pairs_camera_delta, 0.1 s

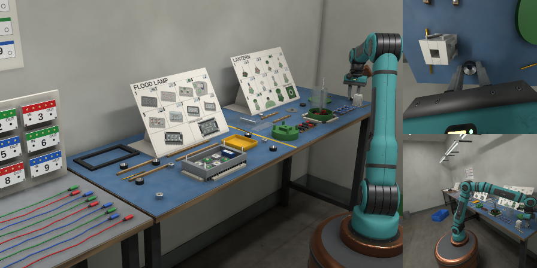R 811 -194 2501, -1 93 36, -88 -18 44, 29. Base. Camera 730, 1 -93 -36

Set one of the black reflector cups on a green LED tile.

position x=+0 y=-50 z=-19 grip=-10 | base forward=+0 left=+0 turn_left=+0.0
